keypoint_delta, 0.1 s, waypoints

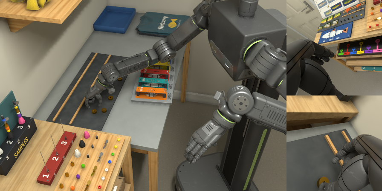R -262 1066 1113, 0 100 0, -98 0 -22, 25, tips 13 13 104, 13 65 105, 5 36 63, -8 34 56, -18 33 50. L 158 769 604, 0 100 0, 90 0 43, 81, tips 13 10 103, 18 -89 104, 3 -90 105, -11 -90 102, -24 -88 86. Base. Camera 1963, -1 67 74, 100 2 0

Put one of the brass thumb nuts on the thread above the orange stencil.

R499517509500501502500501502t500500500i500500500m500500500r500499499l500500500 L500501499 B500501500
